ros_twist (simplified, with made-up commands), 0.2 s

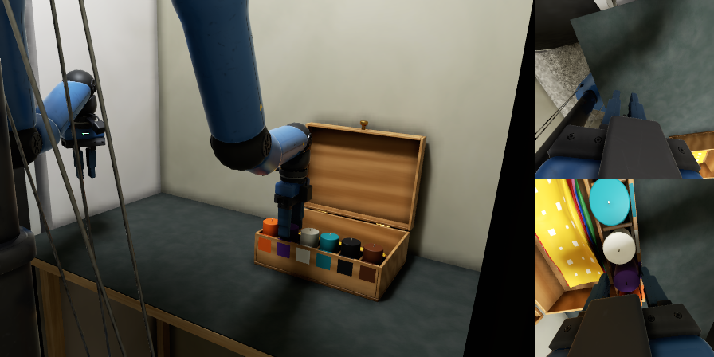R 547 -137 109, 0 -1 -100, -100 -1 0, 56. L 354 366 203, 0 0 -100, 92 -39 0, 18. Base. Camera -393 -601 527, 84 48 -27, 50 -86 4

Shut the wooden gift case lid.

right_twist: {linear: {x: 0.003, y: -0.054, z: 0.123}, angular: {x: 0.00, y: 0.00, z: 0.00}}
right_gripper: {position: 0.060}
left_twist: {linear: {x: 0.000, y: 0.000, z: 0.000}, angular: {x: 0.00, y: 0.00, z: 0.00}}
left_gripper: {position: 0.018}
cmd_vel: {linear: {x: 0.000, y: 0.000}, angular: {z: 0.00}}
